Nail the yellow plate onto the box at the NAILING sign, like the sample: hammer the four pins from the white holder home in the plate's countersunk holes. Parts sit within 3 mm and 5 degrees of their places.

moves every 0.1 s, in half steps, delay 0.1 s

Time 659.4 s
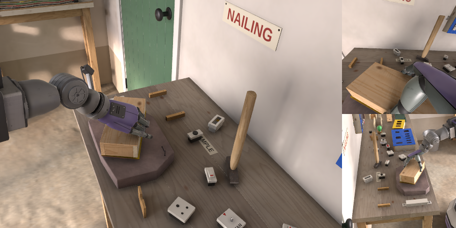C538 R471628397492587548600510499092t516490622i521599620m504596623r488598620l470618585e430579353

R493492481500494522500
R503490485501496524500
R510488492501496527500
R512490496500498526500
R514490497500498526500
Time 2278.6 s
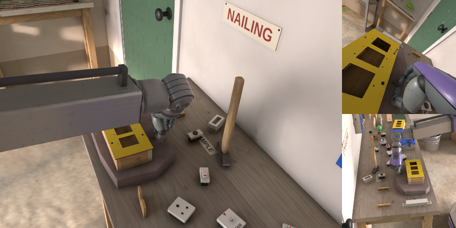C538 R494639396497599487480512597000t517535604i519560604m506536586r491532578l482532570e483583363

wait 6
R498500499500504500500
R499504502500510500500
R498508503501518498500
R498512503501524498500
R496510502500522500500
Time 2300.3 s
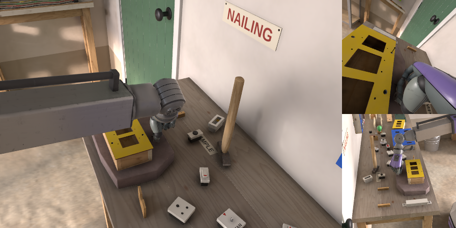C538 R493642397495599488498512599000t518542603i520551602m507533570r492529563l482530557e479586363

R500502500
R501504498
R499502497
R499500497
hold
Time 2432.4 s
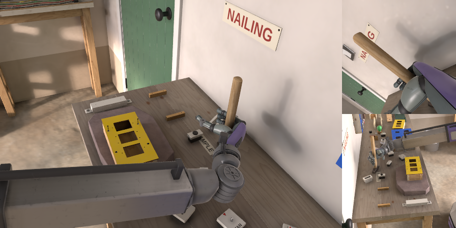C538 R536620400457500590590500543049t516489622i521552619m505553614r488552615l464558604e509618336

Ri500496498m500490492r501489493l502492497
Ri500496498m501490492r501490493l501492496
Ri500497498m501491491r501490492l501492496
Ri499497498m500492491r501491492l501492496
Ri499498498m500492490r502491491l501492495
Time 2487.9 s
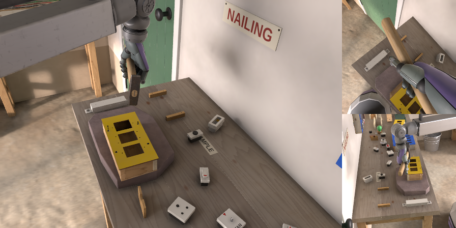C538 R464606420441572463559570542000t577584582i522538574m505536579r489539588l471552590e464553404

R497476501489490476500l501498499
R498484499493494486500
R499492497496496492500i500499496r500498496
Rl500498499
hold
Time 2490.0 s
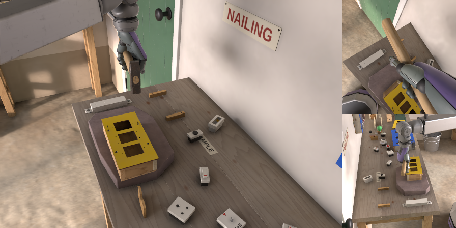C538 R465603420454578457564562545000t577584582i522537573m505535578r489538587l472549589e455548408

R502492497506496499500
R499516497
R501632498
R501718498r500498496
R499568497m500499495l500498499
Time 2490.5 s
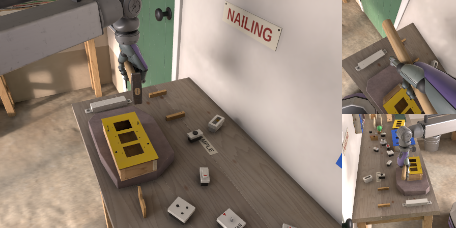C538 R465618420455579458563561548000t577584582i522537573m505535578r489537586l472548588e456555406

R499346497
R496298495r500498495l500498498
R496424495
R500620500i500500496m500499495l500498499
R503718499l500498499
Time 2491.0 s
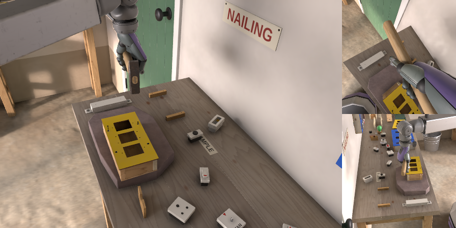C538 R465606420456580459563560549000t577585582i522537573m505534577r489537585l472547587e455549405

R501568498500500500500r500498496l500498499
R501348496r500498496l500498498
R498296496m500499494
R496426495
R500622500i500500496
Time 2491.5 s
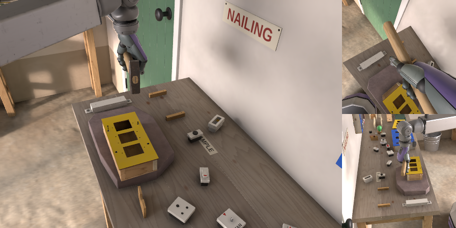C538 R465603420456580460563560549000t577585582i522537573m505533576r489536584l472545586e455549405

R503720499r500498496
R499570497m500500495l500499498
R499348497
R498298496l500498498
R498424496
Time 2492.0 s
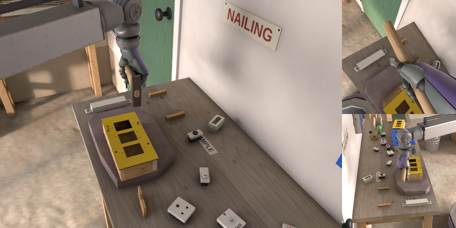C538 R465607421455580460563560549000t577585582i522536572m505533576r489535584l472545585e456558405

R501620498i500500496m500500495r500499496l500498498
R503718499
R499570497
R499346497r500498496
R498296496
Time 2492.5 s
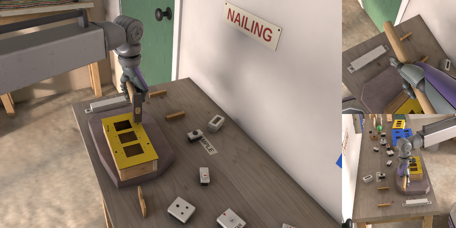C538 R465621421455579459563561549000t577585582i522536572m505533576r489535584l473544585e456570405

R496404495
Ri500500496m500500495
hold
hold
hold
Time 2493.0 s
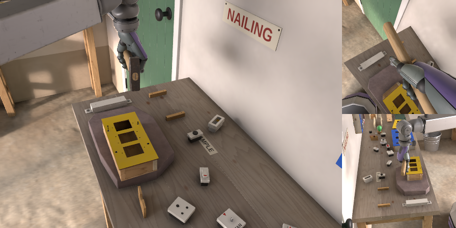C538 R465602420455580459563560549000t577585582i522536572m505533575r489534583l473544584e456548405

hold
R500496500504498501500
R499498502510496499500
R499500502514496500500
R499500502514496500500
hold
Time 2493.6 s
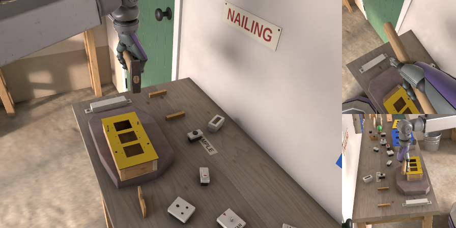C538 R465603421455582464561557555000t577585582i522536572m505533575r489534583l473544584e456548403

R501520498
R501634498
R499716497500500500500r500499496
R499568497i500500496m500500495r500499496
R499346497
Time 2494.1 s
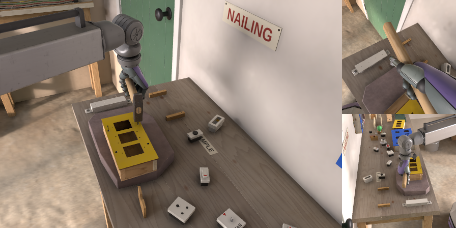C538 R465631422454582466560557557000t576585582i522536572m505532574r489534582l472543584e456568401

R498302496r500498495l500499498
R496428495
R501620498l500499498
R501718498i500500496
R499566497498500499500r500499496l500499498
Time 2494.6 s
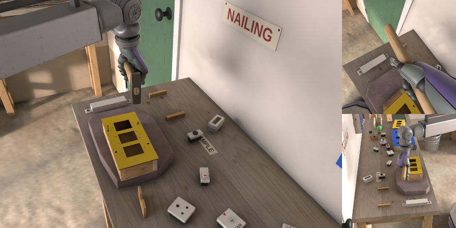C538 R465619422455583467560556557000t576585582i522536571m506532575r489534582l472542582e456557401

R499348497
R499300494
R497422493
R500622500i500500496m500500495l500499498
R502720501
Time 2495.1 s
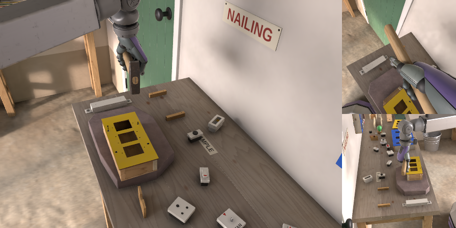C538 R465607421456583467561555557000t576585582i522535571m506532574r489533581l472542580e456550400

R501568498r500499496
R501346496
R497300493
R496422495
R502622501i500500496m499500495l500499498
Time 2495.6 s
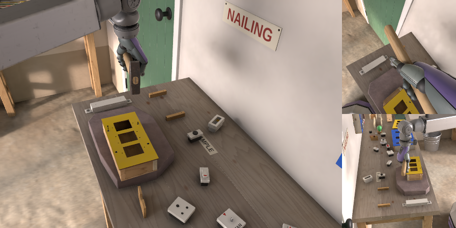C538 R465604421456584467561555557000t576585582i522535571m506532574r489533580l472542579e456550400

R502720501
R499570497
R499348497
R499300494
R496404495
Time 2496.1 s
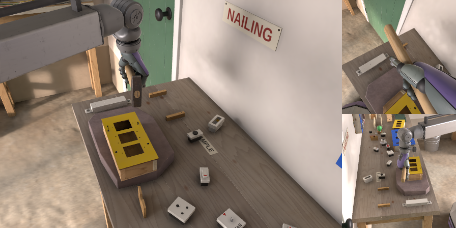C538 R465608422455583467561555557000t576585582i522535570m505531574r489533580l472542579e456559401

Rm500500495r500499496l500499498
hold
hold
R499494497
hold
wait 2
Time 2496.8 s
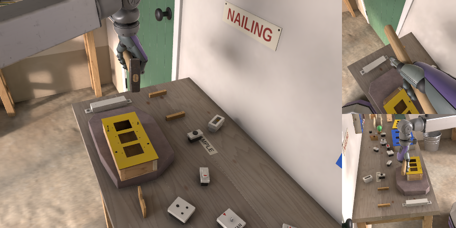C538 R465604422455583467561555557000t576585582i522535570m505531574r490533580l472541578e456549401

R501496498504498498500
R500498500508496498500
R500498500513496499500
R500498500513496499500
hold
R498520499
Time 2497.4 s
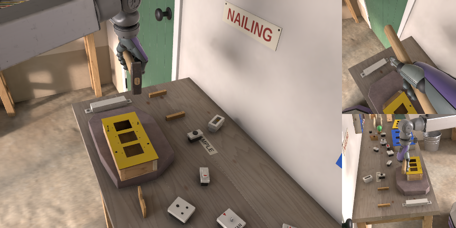C538 R465604422456585472559551563000t576585582i522535570m505531574r490533580l472541578e456550397

R500634500
R500716500i500500496
R499568497m500500495
R499348497
R497302493m500500494r500498495l500499498
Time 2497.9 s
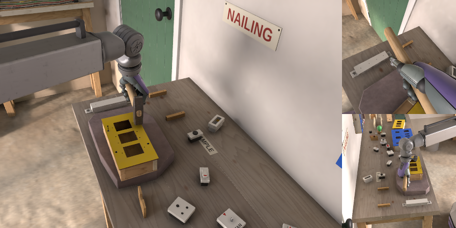C538 R465629423456585472558551563000t576585582i522535570m505531574r490533580l472541577e456571398

R496422495
R500622500i500500496
R502718501l500499498
R499570497r500499496
R501342496
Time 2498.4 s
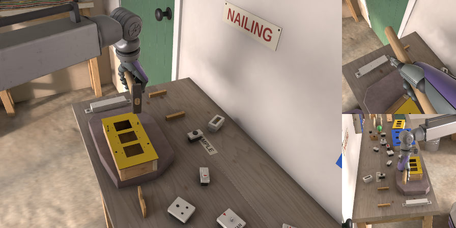C538 R465627423456586473559550564000t576585582i522535570m506531573r490532579l472540576e456570397

R497300493l500499498
R496426495
R502622501i500500496l500499498
R503718499
R499568497m499500495r500499496
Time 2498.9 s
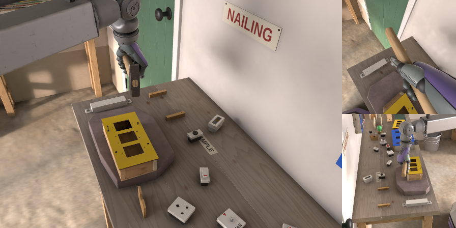C538 R465613423457586473559549564000t575586582i522534570m506530572r490532578l472539574e456558397

R499342497
R499298494l500499498
R499422494
R500622500i500500496m500500494l500499498
R500718500
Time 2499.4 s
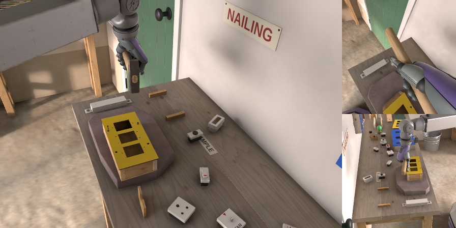C538 R465605422457586474559549564000t575586582i522534569m505530572r490531578l472539573e456551397

R499572497
R501344496
R499298494
R496398495
Ri500500496r499499496l500499498
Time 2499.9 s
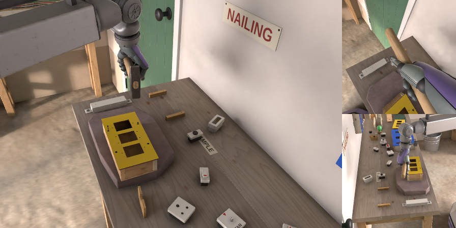C538 R465606422457586474559549564000t575586582i522534569m506530572r490531577l472538572e456551397

hold
hold
Rr500499496
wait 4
R501494498
hold
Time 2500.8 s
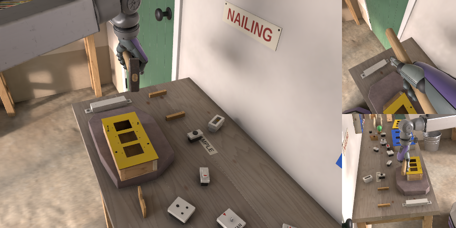C538 R465604423456586473559550564000t576586582i522534569m506530572r489531577l472538572e456550397

hold
hold
R498496499504498498500
R500498500510496499500
R500500500513496502500
R502500501512496500500
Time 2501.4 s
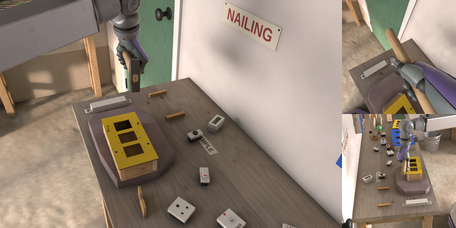C538 R465604423457587476558548566000t576586582i522534569m506530572r489531577l472538572e456550396

R500496500507496500500
R498518499
R499634497
R499720497
R501570498r500499496
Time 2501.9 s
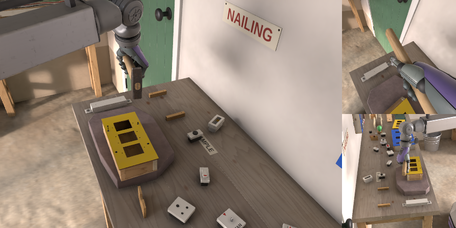C538 R465613424456588480556544571000t576586582i522534569m506529571r489531577l472538571e457559394

R501344498
R499296494i500500496m499500493r500499495l500499498
R496424492
R501622498
R502720501l501500498
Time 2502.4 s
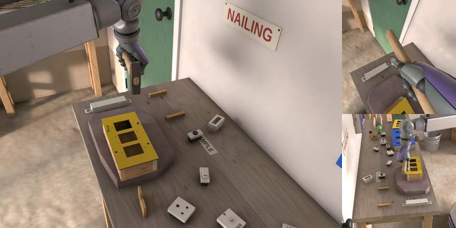C538 R465606423457588480556543571000t575586582i522534569m505529571r489530575l472537569e456552393

R501568498i500500496
R501344496
R497298493r500499495l500499498
R496426495
R500624500
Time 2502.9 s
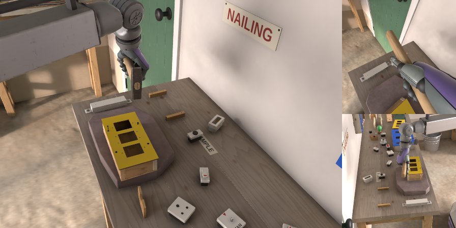C538 R465606424457588481556543571000t575586582i522534568m505529571r489530574l473537568e457553393

R503720499
R499570497l500500498
R501348496
R499296494
R496426495
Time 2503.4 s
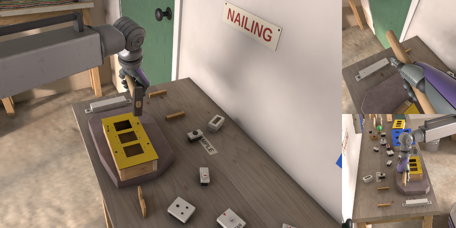C538 R466616424456588480556544571000t575586582i522534568m505529571r489530575l473537568e457561393

R500622500
R502720501
R499572497i500500496
R501348496
R497298493l500499498
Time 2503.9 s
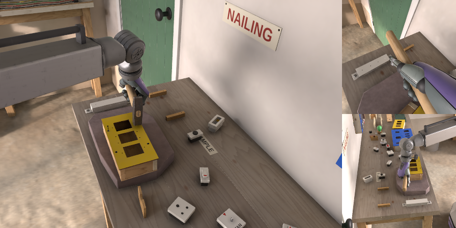C538 R465630424455587480555545570000t576586582i522534568m505529571r489531575l473537568e457573394

R497400493
hold
hold
R499494497
R499494497
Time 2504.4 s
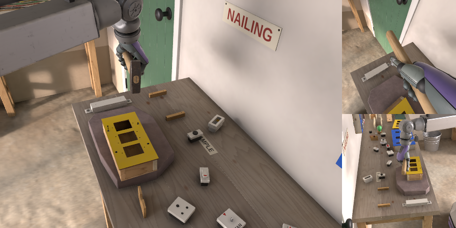C538 R465605424456588480556544571000t576586582i522534568m505529571r489530574l473536567e457552393

hold
hold
R500496500502500497500
R502498501505498496500
R502500501508498496500
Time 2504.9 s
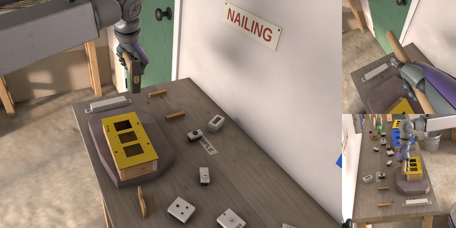C538 R465605424457588482556542571000t576586582i522534568m505529571r489530574l473536567e457552393

R502500501508498496500
R500498500505498496500
R501520498
R501634498
R499718497
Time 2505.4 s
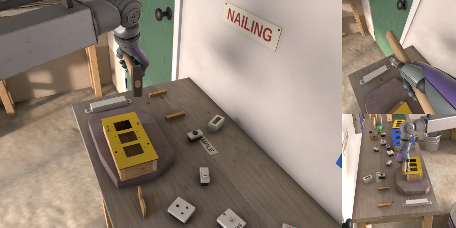C538 R466609425459590485555538574000t576586582i522534568m505529571r489530574l473536567e456554391

R498570499
R499344497
R496298495m500500493r500499495l500500498
R497424493
R500622500
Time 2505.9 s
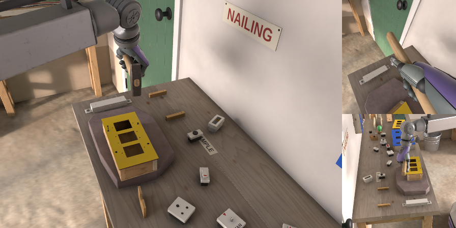C538 R466606425459590486556537574000t576586582i522534568m505529571r490530573l473536567e456554391

R503720499l500500498
R499570497i500500496
R499346497
R496298495
R496422495
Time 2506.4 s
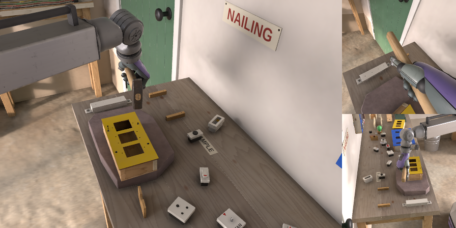C538 R466611425459590486556537574000t576586582i522533568m506529571r490530573l473535566e456563391

R501624498l500500498
R503722499
R501566498
R499346497
R496296495
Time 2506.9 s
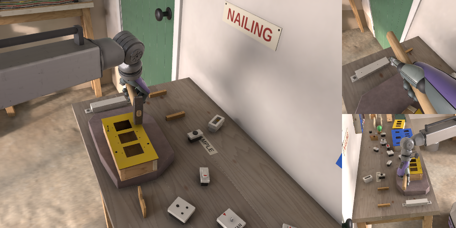C538 R466625425458590485555538574000t576586582i522533568m506529571r490530573l473535566e456574392

R496426495
R501622498l500500498
R503720499
R499568497
R499344497
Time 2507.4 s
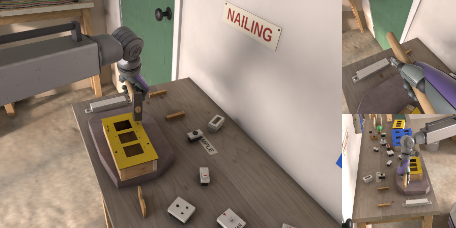C538 R466633425458589485555539574000t576585582i522533568m506528570r490530572l473535566e456572391

R499298494
R497402493
Rl500500498
hold
hold
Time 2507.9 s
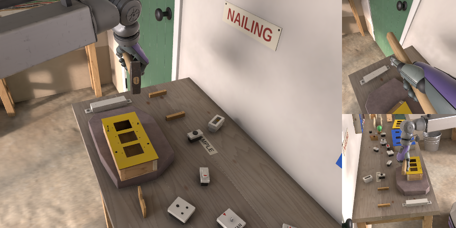C538 R466606425459590485556538574000t576586582i522533568m506528570r490530573l473535566e456553391

R499494497
hold
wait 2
R501496498502500497500
R501496498506498494500
R501496498509498494500
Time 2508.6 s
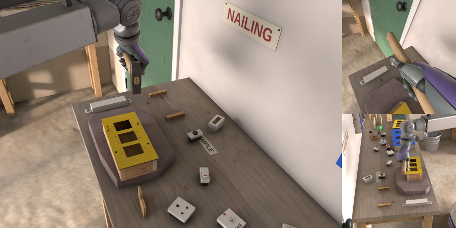C538 R466606425459590487556536575000t576586582i522533568m506528570r490530573l473535566e456553391

R500496500507498493500
hold
R500520500
R501634498500500500500
R501720498
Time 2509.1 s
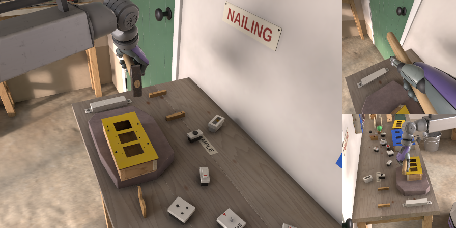C538 R466610426462592491556531577000t576586582i522533568m506528570r490530573l473535565e454555389

R499566497i500500496l500500498
R499346497499500497500
R496300495r500499495
R496424495
R500622500l500500498
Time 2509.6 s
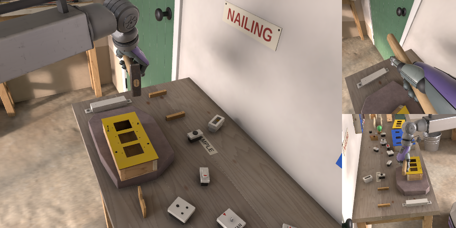C538 R466607425463592491556530577000t576586582i522533568m506528570r490529572l473534565e454555388

R503720499
R499572497
R501346496
R497298493
R497424493
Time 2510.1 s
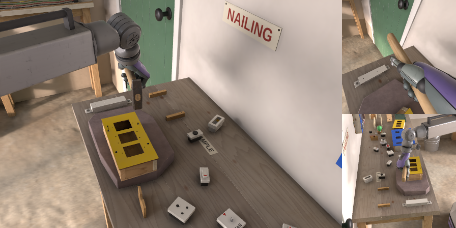C538 R467612426462592492556530577000t576586582i522533568m506529570r490529572l473534564e455564388

R500620500i500500496l500500498
R502722501
R501572498
R499346497
R497298493
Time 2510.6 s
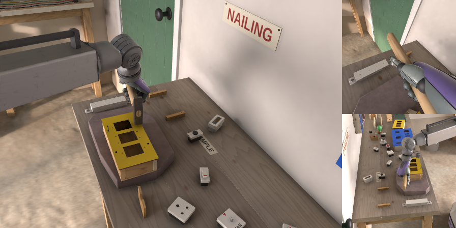C538 R467626426462592491555531577000t576586582i522533567m506529571r490529572l473534564e455575389

R496422495
R500624500
R502722501
R499570497
R501346496
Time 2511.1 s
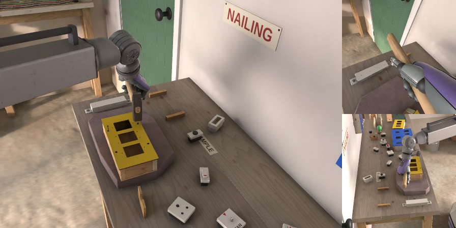C538 R466634426461592490555531577000t576585582i522533567m506528570r490529571l473533564e455573389

R497300493l500500498
R497402493
hold
hold
hold
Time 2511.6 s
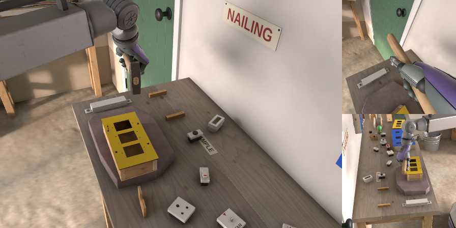C538 R466606426462592491556530577000t576586582i522533567m506528570r490529571l474533563e454554388

hold
hold
R500496500501498498500
R500496500505498496500
R502498501506498494500
R501498498505498496500
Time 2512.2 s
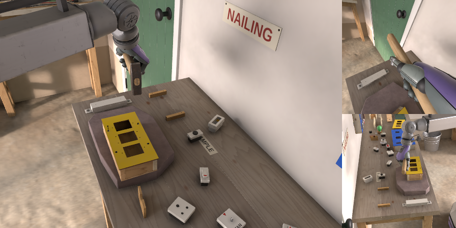C538 R467606426463593493555528579000t576586582i522533567m506528570r490529571l474533563e455555388

hold
R499518497501500498500
R500632500
R501716498
R499568497
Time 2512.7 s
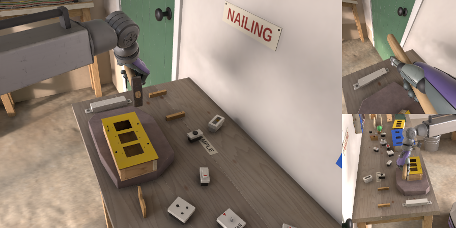C538 R467623427464593495555525580000t576586582i522533567m506528570r490529571l474533563e454563386

R501342496
R496300495m500500493r500500495
R496424495l499500498
R500622500
R503718499
